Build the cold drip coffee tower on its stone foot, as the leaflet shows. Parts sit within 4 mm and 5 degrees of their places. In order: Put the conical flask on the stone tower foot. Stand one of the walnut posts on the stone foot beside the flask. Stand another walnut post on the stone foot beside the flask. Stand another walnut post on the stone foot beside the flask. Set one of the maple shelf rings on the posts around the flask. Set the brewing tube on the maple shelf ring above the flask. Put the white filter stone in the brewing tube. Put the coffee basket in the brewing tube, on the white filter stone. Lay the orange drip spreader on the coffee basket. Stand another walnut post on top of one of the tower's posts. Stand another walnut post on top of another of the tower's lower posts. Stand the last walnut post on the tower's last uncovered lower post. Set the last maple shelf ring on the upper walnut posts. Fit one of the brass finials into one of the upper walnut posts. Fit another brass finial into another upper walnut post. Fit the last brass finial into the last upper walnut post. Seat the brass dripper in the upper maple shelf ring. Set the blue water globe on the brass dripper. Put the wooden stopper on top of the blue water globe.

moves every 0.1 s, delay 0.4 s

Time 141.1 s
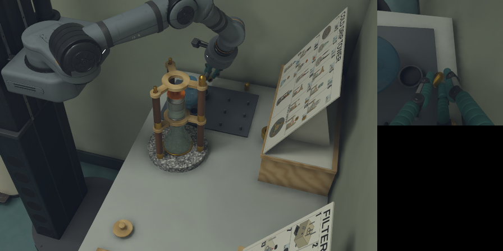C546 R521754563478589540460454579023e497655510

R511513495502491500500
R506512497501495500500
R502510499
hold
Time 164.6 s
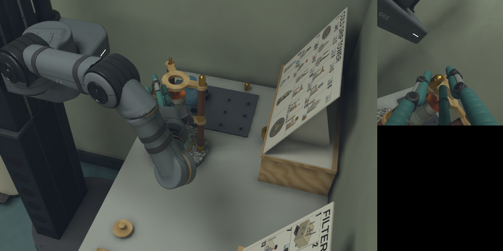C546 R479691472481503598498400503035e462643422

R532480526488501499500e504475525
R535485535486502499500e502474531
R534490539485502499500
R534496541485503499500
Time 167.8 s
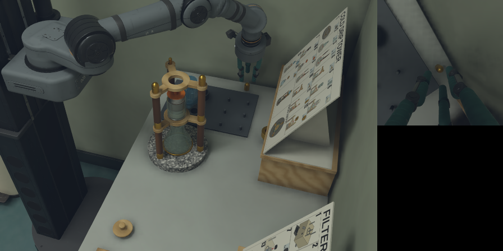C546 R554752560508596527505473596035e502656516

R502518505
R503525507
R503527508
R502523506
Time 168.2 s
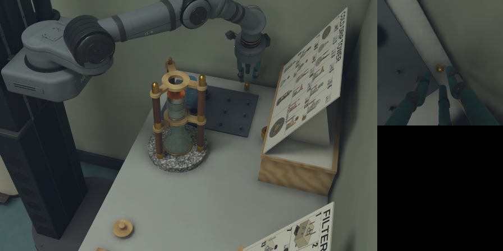C546 R554754560508596527505473596035e502657516

R501517504
R501508502
hold
hold
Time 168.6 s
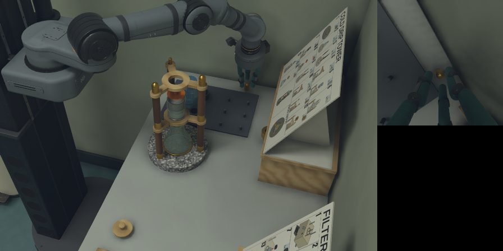C546 R555765563507596526505473596031e504666520

R500500500
R500501500500500500485
hold
hold
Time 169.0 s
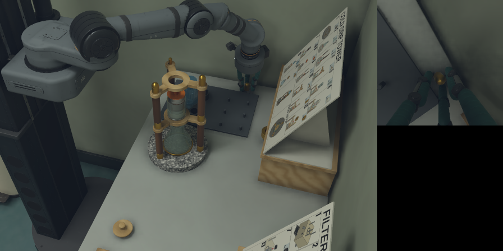C546 R556767564508596527505473596031e504667520

hold
hold
hold
R500497500500500500494
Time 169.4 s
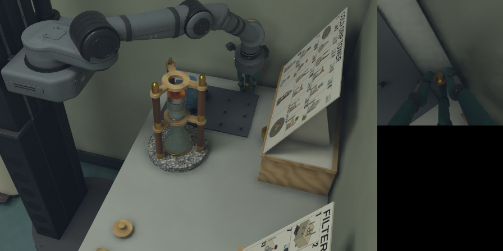C546 R556767564508596527505473596023e504667520

R499486498
R497473494499500500500
R491462488498500500500
R485456484498500501500e486463485
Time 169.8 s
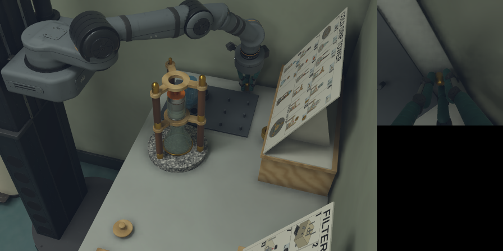C546 R556767564508596527505473596020e504667520

R480456481497500502500
R477458479497500502500
R475459478496500502500
R473460477496500503500
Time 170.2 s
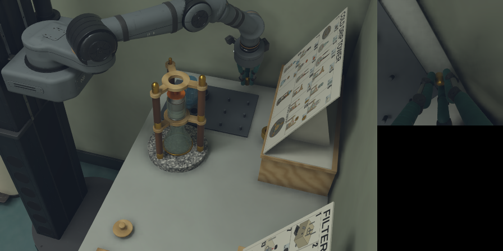C546 R552752560509596525505475597020e500654516

R471462476496500503500
R470463476496500503500
R470464475495499503500
R469464475495499503500
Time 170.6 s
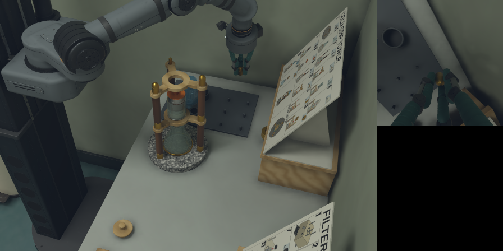C546 R543736552508597521506479598020e490636508

R469466475495500502500
R468466475495500502500
R468467474495500503500
R467467474495500503500
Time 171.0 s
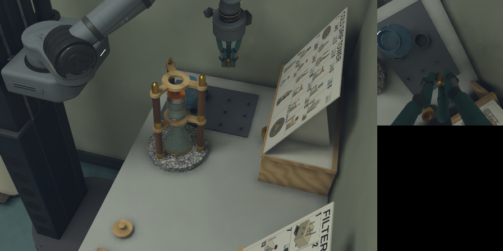C546 R529718540505599515505485599020e479621501

R467468474495500503500
R466469473495500502500e468481483
R466470473496500502500e469480482
R465470473497500502500e469479481
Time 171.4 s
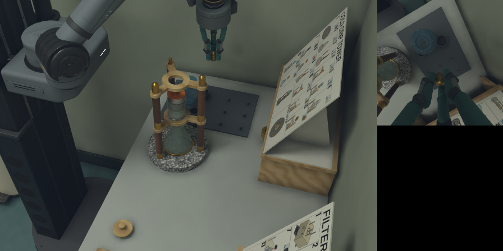C546 R517705530504599510506490599020e466608494

R465472473497500503500
R466476473496500503500
R471485478
R478494484
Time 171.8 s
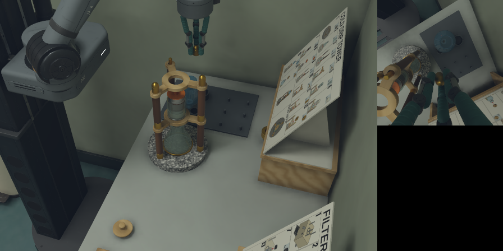C546 R503691519503600504506495600020e451598486

R489502491
R497507497499500501500
hold
hold
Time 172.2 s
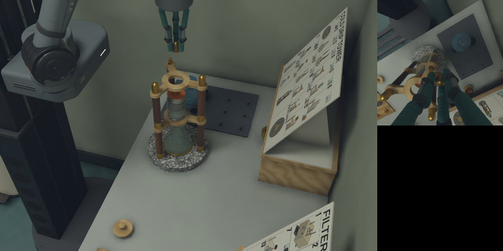C546 R488683509501600501506499600019e439593479

hold
hold
R500501500
R500503500501500500500
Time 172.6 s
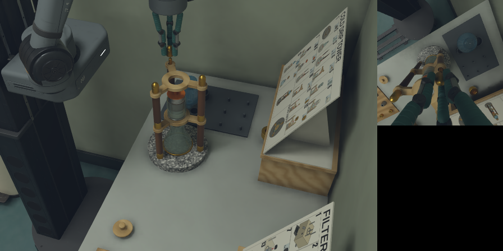C546 R487685508500600500506500600019e439593479

R500504500502500499500
R500505500
R500505500
R501506500
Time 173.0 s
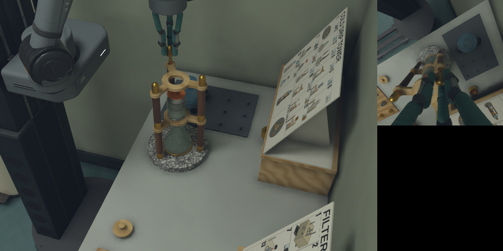C546 R487685508500600500506500600019e439593479

R500506500501500500500
R500505500
R499506500500500500506
R500508500499500500505
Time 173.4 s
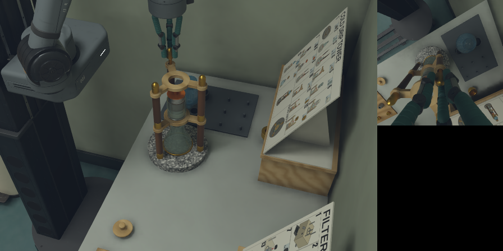C546 R487687508501600502506498600019e439593479

R501500500500500500500
hold
hold
R499500500
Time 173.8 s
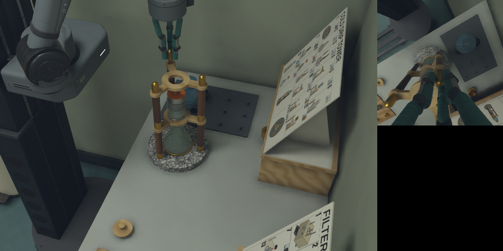C546 R487688508502600503506497600019e439593479

hold
hold
hold
R500499500499500501500
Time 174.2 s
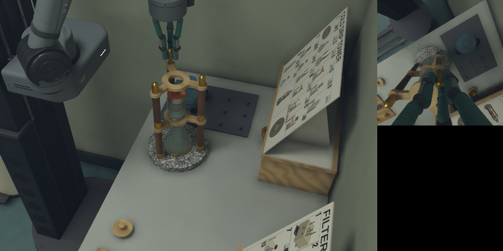C546 R488688508502600503506497600019e439593478

hold
R500501500500500500500
R500504500
R499505500
R499506500
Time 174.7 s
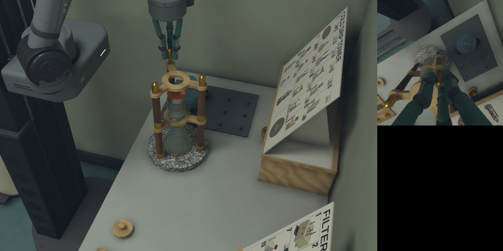C546 R487688508501600502506498600019e439593479

R500506500
R500505500
R500505500
hold
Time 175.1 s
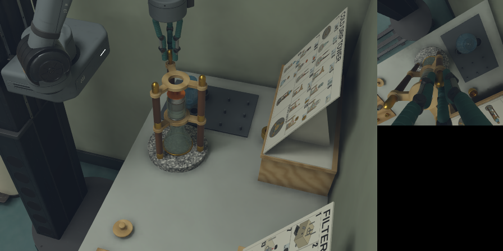C546 R487690508501600502506497600019e439594479

hold
hold
R500500500500500500513
hold
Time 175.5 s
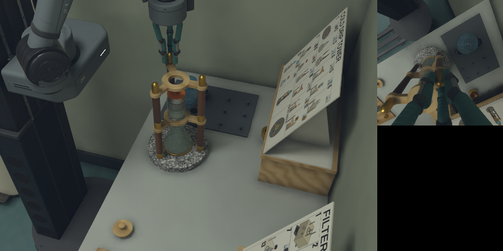C546 R487692508501600502506498600019e440594479

hold
hold
hold
hold
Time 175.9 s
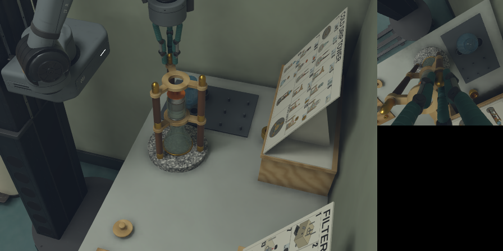C546 R487692508501600502506497600028e440594479

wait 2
R500486500
R500473499
R502474500500497499500
R504483501499494499500
R507491503498491498500
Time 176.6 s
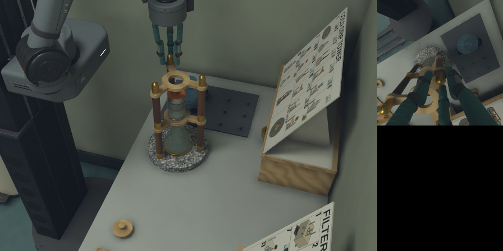C546 R487692508501600502506498600032e439593479

R509495504498489498500
R511498505498487497500
R512499505498485497500
R513501505498483497500
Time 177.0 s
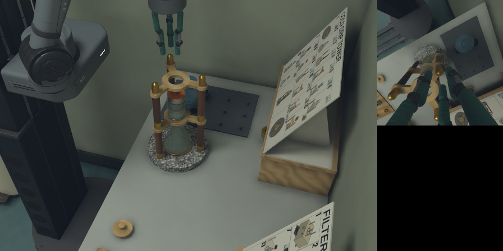C546 R488682508503600502500498600032e438592478

R514502505497482496500
R515503505497482496500
R514504505497482496500
R514505505497482496500
